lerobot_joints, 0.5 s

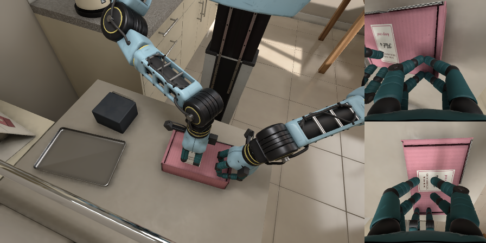R joints 41 11 -75 82 42 -85 -118, 399 6 105, 1 0 -100, -100 -8 -1, 19, tips 18 -18 131, 19 18 131, -19 18 131, -19 -18 131. L joints 28 39 -62 95 55 -63 -40, 399 111 78, 2 -31 -95, -7 95 -32, 0, tips 18 4 130, 19 -9 131, -19 -8 131, -19 4 128. Torso joints 842. Base. Camera 684 50 666, -56 -17 -81, -37 93 5
{"right_j1.pos": 41.4, "right_j2.pos": 11.4, "right_j3.pos": -75.3, "right_j4.pos": 82.3, "right_j5.pos": 42.3, "right_j6.pos": -85.5, "right_j7.pos": -118.2, "right_grip.pos": 17, "right_thumb_x.pos": 18.4, "right_thumb_y.pos": -17.8, "right_thumb_z.pos": 131.1, "right_index_x.pos": 18.6, "right_index_y.pos": 17.8, "right_index_z.pos": 130.7, "right_middle_x.pos": -18.6, "right_middle_y.pos": 18.0, "right_middle_z.pos": 130.6, "right_ring_x.pos": -18.6, "right_ring_y.pos": -17.6, "right_ring_z.pos": 130.8, "left_j1.pos": 27.6, "left_j2.pos": 39.0, "left_j3.pos": -62.3, "left_j4.pos": 95.3, "left_j5.pos": 55.2, "left_j6.pos": -63.3, "left_j7.pos": -40.2, "left_grip.pos": 0, "left_thumb_x.pos": 18.2, "left_thumb_y.pos": 4.0, "left_thumb_z.pos": 129.6, "left_index_x.pos": 18.6, "left_index_y.pos": -8.9, "left_index_z.pos": 131.2, "left_middle_x.pos": -18.6, "left_middle_y.pos": -8.0, "left_middle_z.pos": 131.3, "left_ring_x.pos": -18.6, "left_ring_y.pos": 4.5, "left_ring_z.pos": 128.1, "t1.pos": 842.0, "forward.pos": 0.0, "left.pos": 0.0, "turn_left.pos": 0.0}

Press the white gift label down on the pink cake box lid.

{"right_j1.pos": 41.6, "right_j2.pos": 10.8, "right_j3.pos": -75.1, "right_j4.pos": 80.4, "right_j5.pos": 43.0, "right_j6.pos": -84.9, "right_j7.pos": -119.3, "right_grip.pos": 18, "right_thumb_x.pos": 18.4, "right_thumb_y.pos": -17.7, "right_thumb_z.pos": 130.3, "right_index_x.pos": 18.6, "right_index_y.pos": 18.5, "right_index_z.pos": 129.9, "right_middle_x.pos": -18.6, "right_middle_y.pos": 17.7, "right_middle_z.pos": 130.6, "right_ring_x.pos": -18.6, "right_ring_y.pos": -18.4, "right_ring_z.pos": 130.9, "left_j1.pos": 27.5, "left_j2.pos": 38.6, "left_j3.pos": -62.5, "left_j4.pos": 94.6, "left_j5.pos": 54.9, "left_j6.pos": -63.0, "left_j7.pos": -40.5, "left_grip.pos": 0, "left_thumb_x.pos": 19.1, "left_thumb_y.pos": -14.0, "left_thumb_z.pos": 118.9, "left_index_x.pos": 18.6, "left_index_y.pos": 22.4, "left_index_z.pos": 111.1, "left_middle_x.pos": -18.6, "left_middle_y.pos": 22.1, "left_middle_z.pos": 111.1, "left_ring_x.pos": -18.6, "left_ring_y.pos": -21.5, "left_ring_z.pos": 111.5, "t1.pos": 841.7, "forward.pos": 0.2, "left.pos": -0.1, "turn_left.pos": 0.0}
